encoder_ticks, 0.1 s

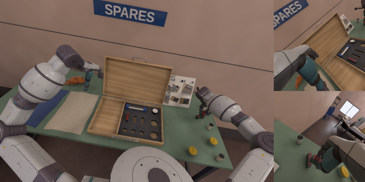R joints 151 50 -122 83 -106 97 -61, 839 -501 117, 2 0 -100, 0 -100 0, 15, tips 21 39 153, 29 74 155, 5 75 154. L joints 133 68 -56 105 91 -92 18, 681 377 381, 1 0 -100, -94 33 -1, 119, tips 21 14 152, 30 -130 154, 6 -130 154. Torso joints 276. Base. Camera 62 102 928, 74 0 -67, 11 -98 13
3766,2614,664,2993,845,3152,1350,15,21,39,153,29,74,155,5,75,154,3563,2827,1406,3244,3089,1000,2256,119,21,14,152,30,-130,154,6,-130,154,276,0,0,2048

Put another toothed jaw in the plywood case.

3764,2594,678,3039,867,3183,1406,0,23,59,147,29,60,150,6,70,152,3562,2828,1406,3246,3089,1001,2256,119,22,14,152,30,-130,154,6,-130,154,277,0,0,2048
